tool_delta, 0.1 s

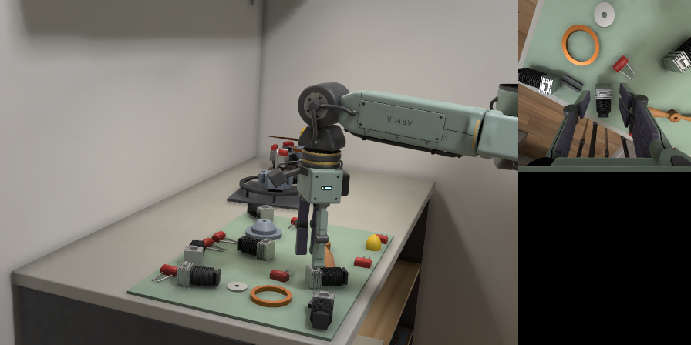R 110 372 990, 0 100 0, -19 0 98, 48. Base. Camera 442, 1 24 97, 100 -5 0

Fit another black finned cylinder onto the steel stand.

R497498519500500500500 B500500500
